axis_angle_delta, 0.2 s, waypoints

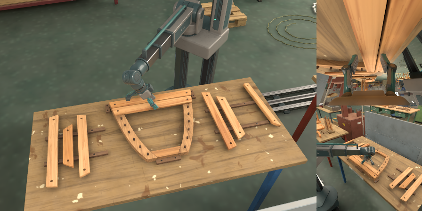R 630 164 60, -36 31 -88, -66 -75 0, 60. Base. Camera 1467 807 1156, -55 -41 -73, -59 81 0

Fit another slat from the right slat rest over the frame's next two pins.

position: 2.1 -1.1 1.8; rotation: 0.07 0.07 -1.00 2.5
base: 0.0 0.0 0.0
